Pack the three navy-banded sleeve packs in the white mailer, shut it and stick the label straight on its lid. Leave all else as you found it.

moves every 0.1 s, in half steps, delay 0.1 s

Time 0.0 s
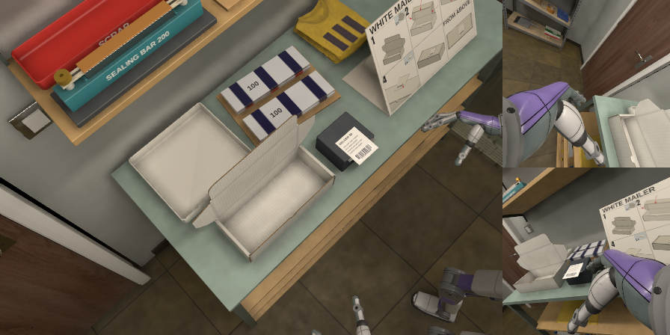C566 R602764377429554454441492580096t515488623i521606624m504606625r487607622e711741337 L526755270461544581572459556096t515512623i521394624m504394625r487393622e617764210

hold
R500508500 L497508497498500500500e520526565
R502524500500500498500e507500511 L500534498497500497500e545556641
R502536500e510504516 L507564502498500492500e540558614
R500532502e508510515 L509566502498500492500e518542539
R498516499500500502500e504508509 L505544497499500494500e505526505
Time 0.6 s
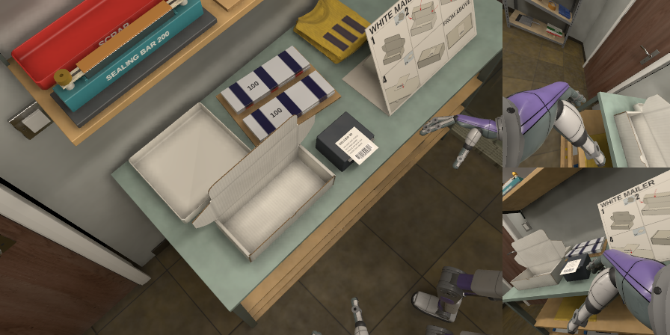C566 R602771377430554453441493580096t515488623i521606624m504606625r487607622e713743340 L527766270463547580570457557096t515512623i521394624m504394625r487393622e624774229

R498500499
hold
hold
R500502500
hold
R494500499502500500500 L495498497500500498500t500495501i500505501m500505500r500505500
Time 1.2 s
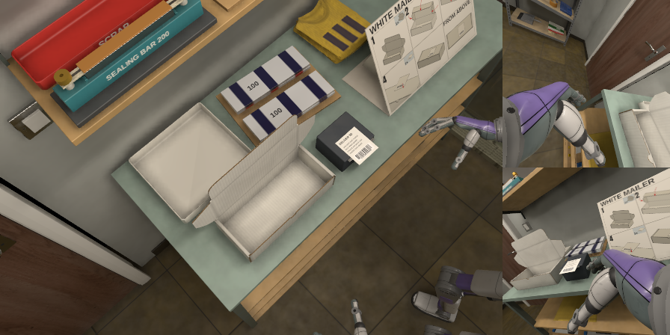C566 R602771377430554453441492580096t515488623i521606624m504606625r487607622e713743341 L527768270464547580570457557096t515512623i521394624m504394625r487393622e624775229

R484498500505498497500 L488492495500500492500t500490501i500510501m500511500r500511500e462502489
R467494500511496493500 L480482493502500483500t500488501i500512501m500512500r500512500e430502476
R451490500516494488500 L470474489504500474500t500487500i500512500m500512500r500512500e397496467
R437488503521492485500 L463468484505498470500t500494500i500503500m500502500r500506500e377484460
R427486503527492483500 L458464479504498466500t500490500i500505500m500503500r500506500e368474464
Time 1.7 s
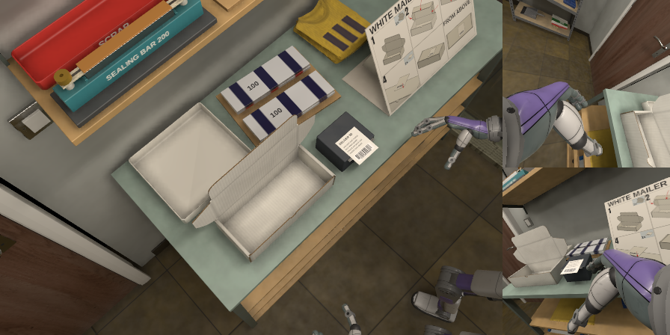C566 R594770377435562456437489577096t515488623i521606624m504606625r487607622e706749349 L522764268471550581563446556072t515496624i521410626m504409625r488409622e604774222

R422484502528492481500 L459462477505500462500t500498500i500501500r500501500e374462465
R422484502526492481500 L466466477505500462500t500497500i500504500m500505500r500504500e391450457
R422484502526492481500 L471470474506500464500i500503500m500505500e410446452
R420484501528490481500 L474472471505500462500t500492500i500504500m500502500e422442451
R420484501528490481500 L476474471505500462500t501477497i500511499m500505499e435436446
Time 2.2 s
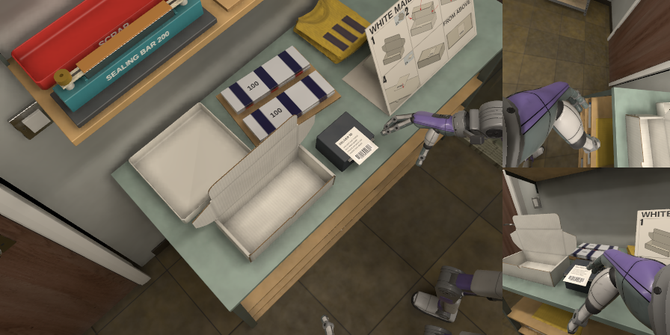C566 R573767378450581470429482568096t515488623i521606624m504606625r487607622e682759367 L514755261488553584539425553062t515491624i521414626m504413625r488414622e576762211

R422486502527492483500 L480478470506500464500t500502500i500501500m500502500e451434442
R426486501527492483500 L485482464506500464500i500497500e461432442
R434486500523492484500 L489484464506500464500e469436448
R445488501519494487500 L493484463506500464500e474436453
R461494499515496492500 L497488464506500464500t500501500e479440458
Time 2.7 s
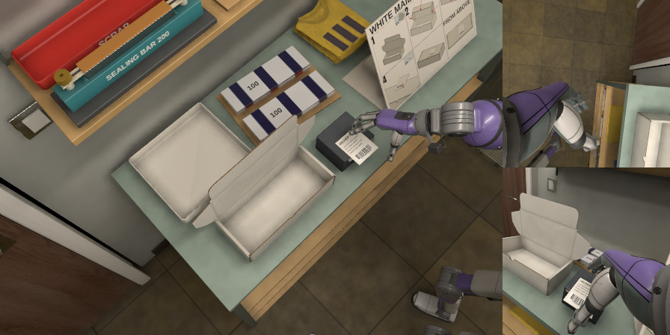C566 R554764379466593487421479558096t515488623i521606624m504606625r487607622e655758379 L510749253506550586511414549060t515491625i521416625m504416625r488414622e566744197

R477496499509496496500 L500490465506500466500e485444463
R490498500 L502494467505498468500e488448468
L501494471504498472500e492456475
L503496477504500481500e494468483
L503498485501500487500e498480490
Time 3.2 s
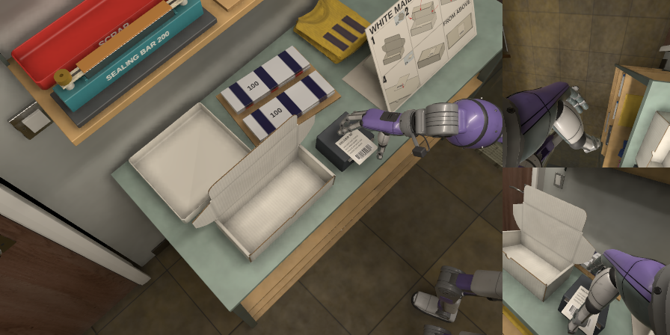C566 R550763379469595492419479555096t515488623i521606624m504606625r487607622e651758380 L511747244518543589484412545061t515491625i521415625m504415625r488414622e563732189

Le499490496
hold
hold
hold
B503501498
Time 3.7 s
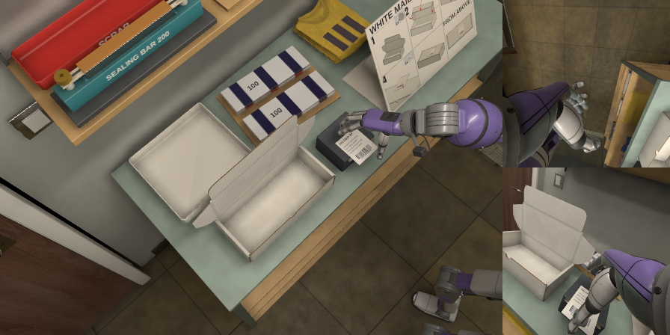C566 R550763379469595492419479555096t515488623i521606624m504606625r487607622e651758380 L511747243520542589481413545061t515491625i521415625m504415625r488414622e563730188

B511503490
B524506479
B537508467
B549510457
R494504501 B556512452
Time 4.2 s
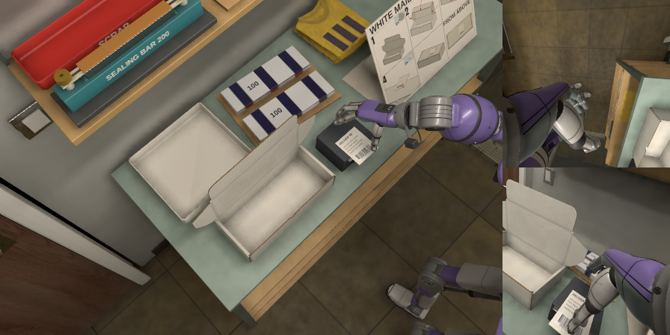C566 R545763390468595495425478562096t515488623i521606624m504606625r487607622e646758382 L494747258528542587485413547061t515491625i521415625m504415625r488414622e541731199

B561513448
B561513447
B559512448
B553511453
B544509461
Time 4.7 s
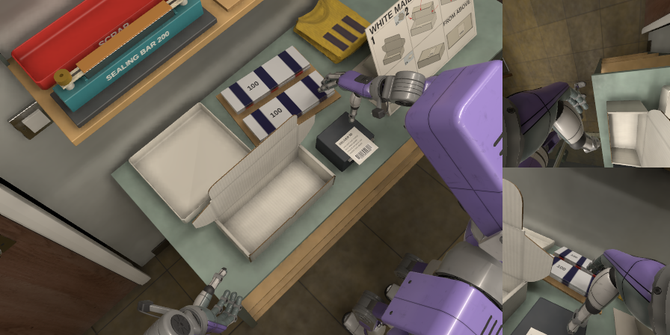C566 R536763414468595500438479576096t515488623i521606624m504606625r487607622e634758387 L461747294544542580494413549061t515491625i521415625m504415625r488414622e496730228

B531506472
B517504484
hold
hold
hold
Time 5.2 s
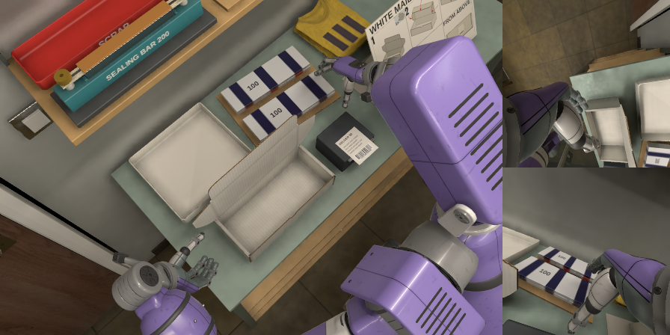C566 R535763421468595502442479579096t515488623i521606624m504606625r487607622e631758389 L453747306548542577497413549061t515491625i521415625m504415625r488414622e484731237

hold
hold
hold
hold
R486500510500500498500
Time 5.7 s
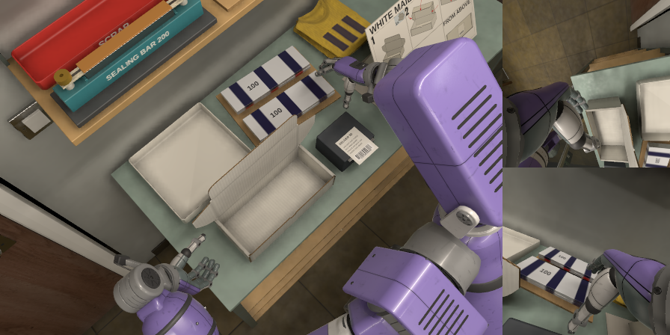C566 R535763421468595502442479579096t515488623i521606624m504606625r487607622e631758389 L454747306548542577497413549061t515491625i521415625m504415625r488414622e485731237

R468502520499500496500
R448504533498500492500
R436506540496502491500
R424506549495502489500
R416506553497502488500
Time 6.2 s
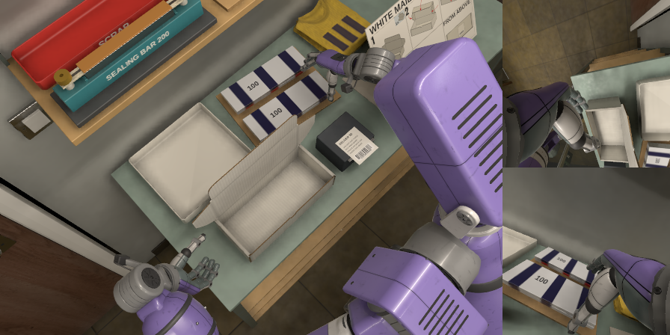C566 R521764430475597499441485580096t515488623i521606624m504606625r487607622e613756395 L453747306548542577497413549061t515491625i521415625m504415625r488414622e484731237

R413510556497502488500
R417514555495500489500
R422518552496500491500
R425522549496502491500
R429524546498502492500
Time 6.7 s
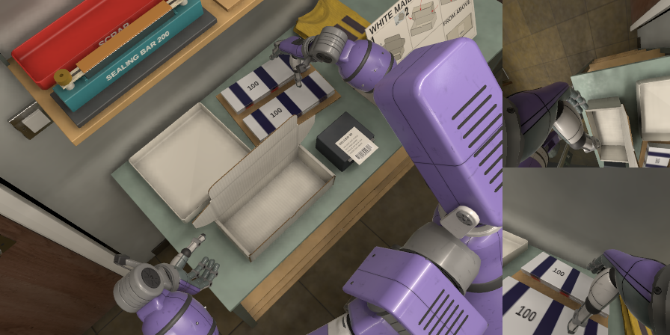C566 R500769444486599495441496581096t515488623i521606624m504606625r487607622e587745399 L453747306548542577497413549061t515491625i521415625m504415625r488414622e484731237

R436524540499500494500
R456520529499500496500
R474512519500500498500
R486506510
R491504506500502500500
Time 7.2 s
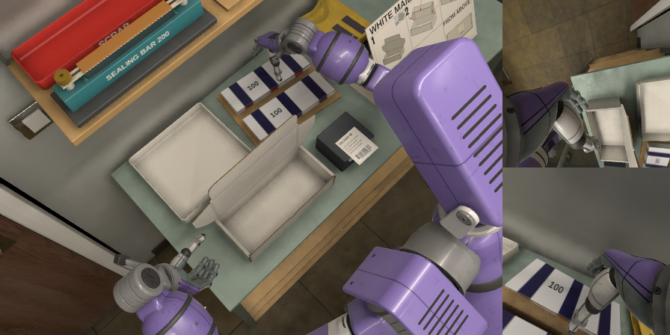C566 R489773451490599493441500580096t515488623i521606624m504606625r487607622e573736398 L453747306548542577497413549061t515491625i521415625m504415625r488414622e484731237

hold
R496502501
hold
hold
hold
R502518500
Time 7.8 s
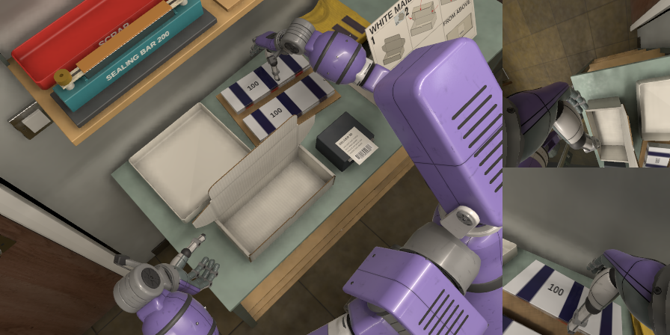C566 R488773451490599493441500581096t515488623i521606624m504606625r487607622e572735398 L453747306548542577497413549061t515491625i521415625m504415625r488414622e484731237

R502536500
R502546500
R500542500
R500538498
R500536498
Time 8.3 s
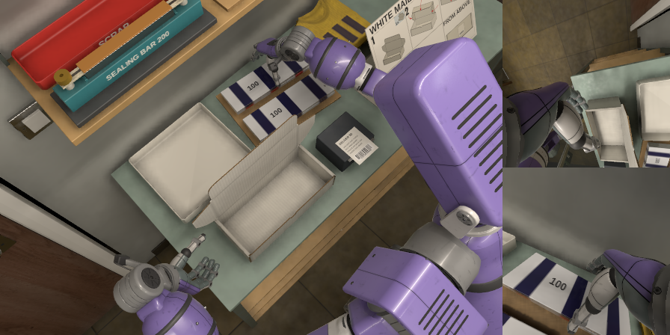C566 R489782451490599493441500581096t515488623i521606624m504606625r487607622e572738396 L453747306548542577497413549061t515491625i521415625m504415625r488414622e484731237

R500532500
R500528500
R500516500
hold
hold
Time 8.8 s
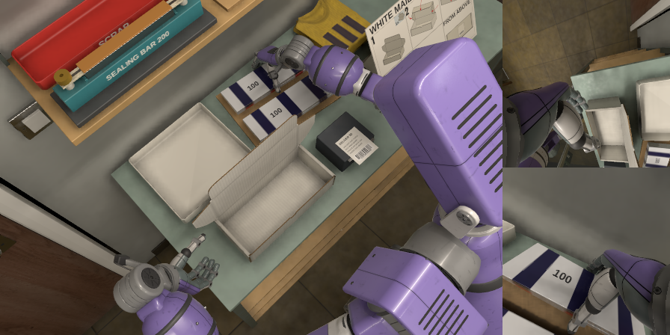C566 R488789451490599493441500581096t515488623i521606624m504606625r487607622e571738395 L453747306548542577497413549061t515491625i521415625m504415625r488414622e484731237

Rt500502501i500498501m500497500r500497500
Rt500508501i500492501m500492500r500492500
Rt500511501i500489501m500488500r500488500
Rt500507500i500495500m500490500r500490500
Rt500500501i500501500m500499500r500495500
Rt500514502i500495501m500499500r500499500
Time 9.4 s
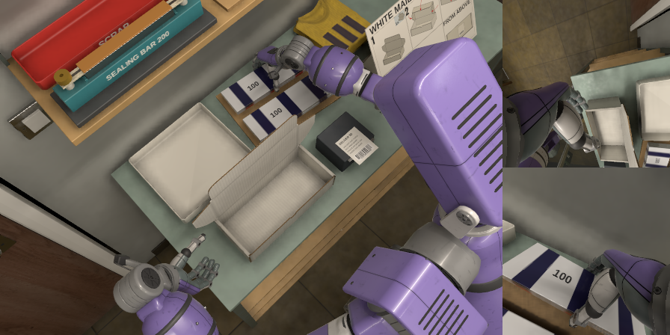C566 R488789451490599493441500581089t515493624i521598625m504597625r487596621e571739395 L453747306548542577497413549061t515491625i521415625m504415625r488414622e484731237

Rt500528501i500487501m500495500r500498500
Rt501537499i499482501m500491500r500496501
R500498500t500533499i499481501m500490500r500494501
R500486500
R500470500i500481502
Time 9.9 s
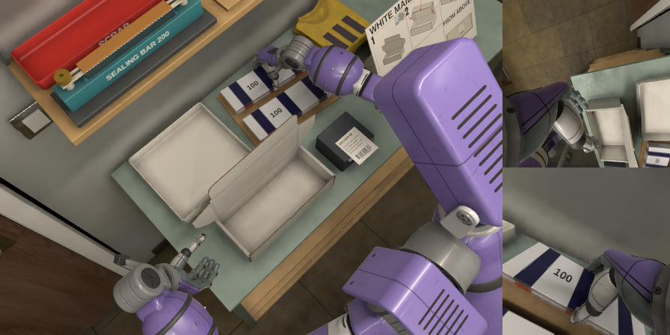C566 R488788451490599493441500581084t516498625i520597625m504597625r487597622e572739395 L453747306548542577497413549061t515491625i521415625m504415625r488414622e484731237

R500448502
R500438500
R498442500
R500458498
R500474500
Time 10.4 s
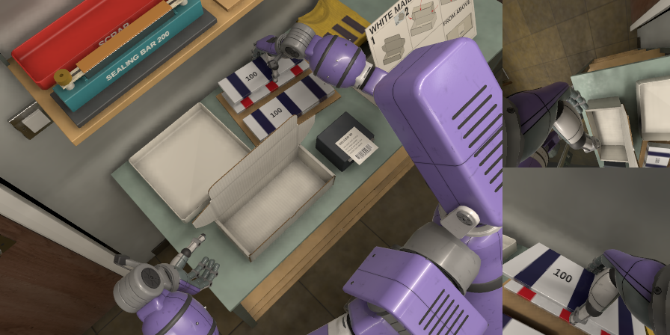C566 R488775451490599493441500581084t516498625i521597626m504597625r487597622e572736397 L453747306548542577497413549061t515491625i521415625m504415625r488414622e484731237

Rt499532499r501495501
hold
hold
R500482500
R501460498
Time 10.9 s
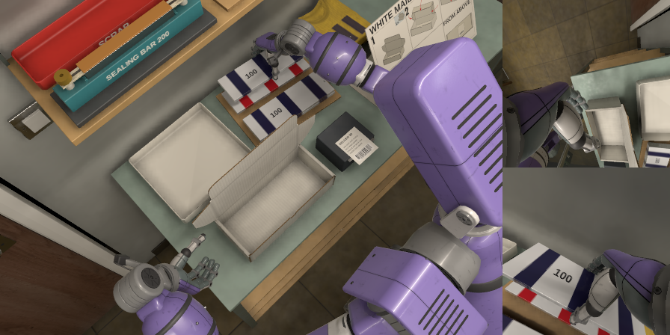C566 R488773451490599493441500581084t515498625i521597626m504597625r487597622e572736397 L453747306548542577497413549061t515491625i521415625m504415625r488414622e484731237

R505434495e510484516
R512416489501498504500
R520404479502496508500
R529402468502496510500
R534402463502496510500
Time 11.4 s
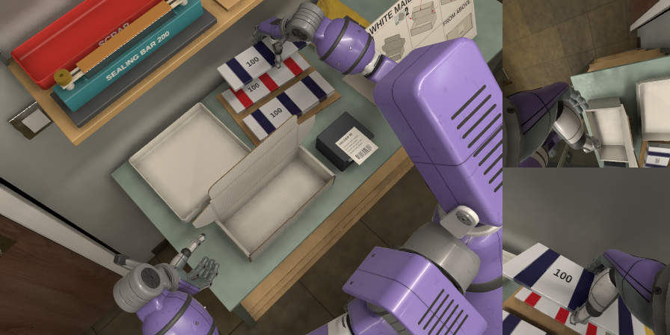C566 R492751447485599494440495580084t515498625i521597626m504597625r487597622e578734402 L453747306548542577497413549061t515491625i521415625m504415625r488414622e484731237

R535402459501496512500
R537402458501496512500
R537406456501494512500
R536408446501494512500
R533418434500496508500
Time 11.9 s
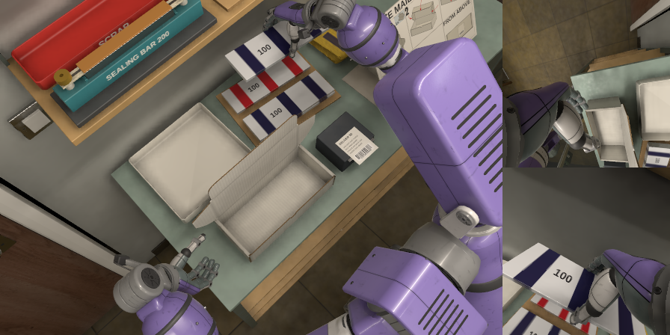C566 R502726435474596496438486577084t515498625i521597626m504597625r487597622e583734405 L453747306548542577497413549061t515491625i521415625m504415625r488414622e484731237

R530434421499496506500
R525452408499496504500
R520470396498496500500e496494499
R517484393498496499500e505480511
R515494391495496497500e509472518
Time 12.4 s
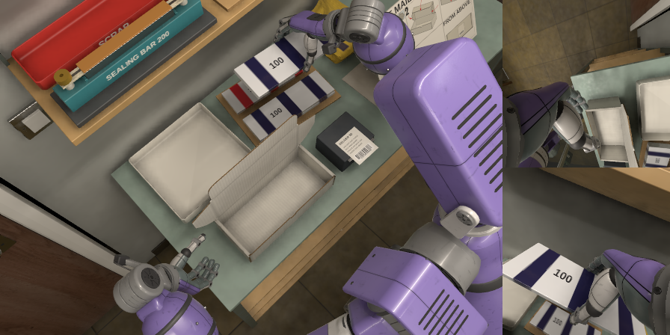C566 R508714410470595495436484575084t515498625i521597626m504597625r487597622e583732405 L453747306548542577497413549061t515491625i521415625m504415625r488414622e485730237

R513500392e500464518
R512498388495498497500e489458515
R512498388495496497500e485442516
R511498386495496497500e484424518
R512502388495496497500e476414512
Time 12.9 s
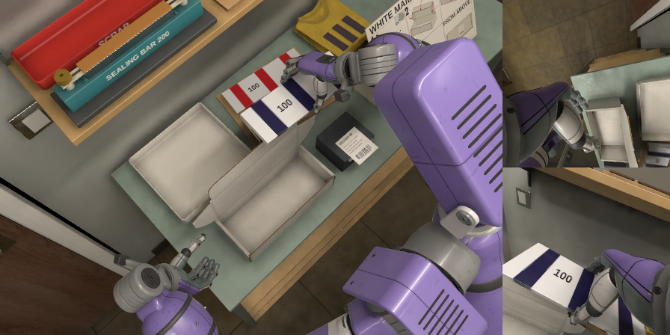C566 R512714381473596492434487574084t515498625i521597626m504597625r487597622e580718410 L453747306548542577497413549061t515491625i521415625m504415625r488414622e484731237

R509512393495498495500e465422498
R501526395497498495500e454434487
R489544406499498494500e449448477
R483566420498498492500e455460476
R474582443498498492500e466468479
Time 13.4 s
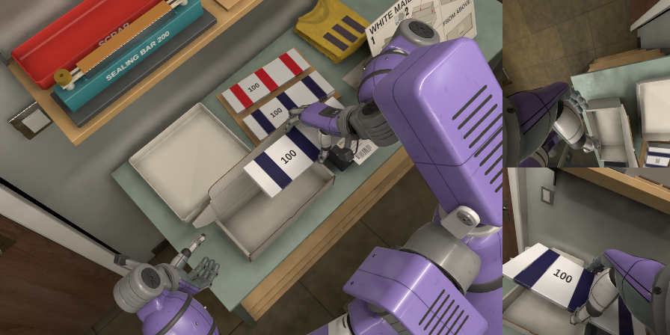C566 R511724355477597490433492573084t515498625i521597626m504597625r487597622e569703406 L453747306548542577497413549061t515491625i521415625m504415625r488414622e484730237

R467592459500498492500e471472480
R464596470500500492500e467480475
R463596474500500492500e467506473
R464600480500500492500e469534473
R466598486501498494500e475548475
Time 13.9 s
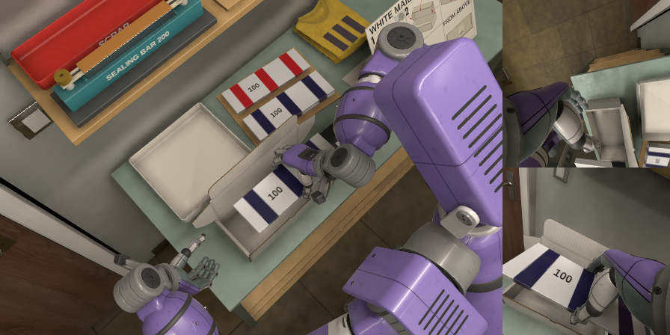C566 R502750346486599491432497573084t515498625i521597626m504597625r487597622e560702400 L453747306548542577497413549061t515491625i521415625m504415625r488414622e484731237

R470592497501498494500e487548482
R477582506501498494500e497554488
R485556508
R493538506
R495516503
